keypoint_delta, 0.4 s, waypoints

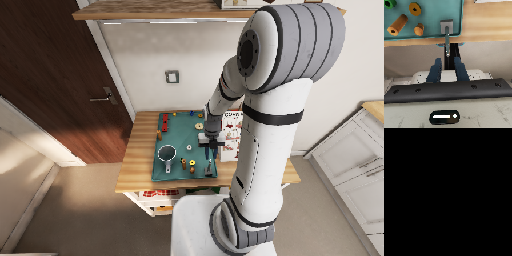R 89 599 334, 3 94 -34, 100 0 10, 26. Base. Head -2 50. Camera 1638, 0 76 65, 100 0 0

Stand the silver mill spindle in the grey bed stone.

R501540499 B500500500
